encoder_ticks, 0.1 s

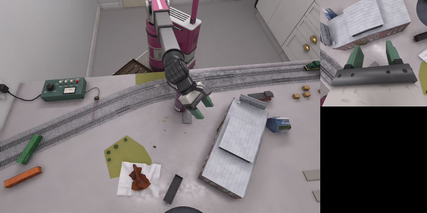R joints -45 108 254 270 35 -72 134, 654 856 229, -1 76 -65, 100 1 1, 59. Camera 1014 952 832, -38 -34 -86, -64 77 -2
1537,3277,254,270,2446,1229,3573,59

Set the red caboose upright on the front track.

1510,3285,250,266,2464,1183,3538,59
